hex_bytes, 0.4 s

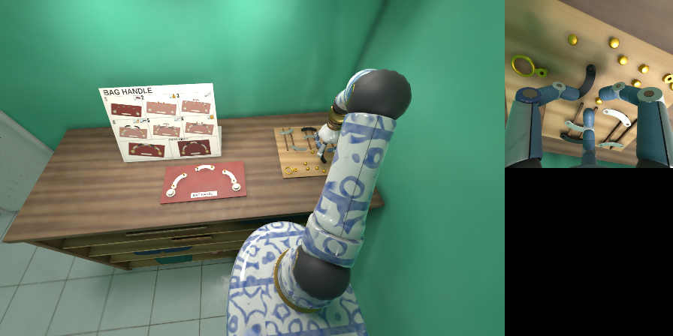R 301 667 544, -1 100 0, -100 -1 9, 32, tips 0 -24 132, 21 12 133, -21 12 133. Base. Head -6 56. Camera 711, 0 82 57, 100 0 0

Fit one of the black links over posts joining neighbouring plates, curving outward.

80F7FE8B87FF8007D7C51800800800800800800800800800800800800800800
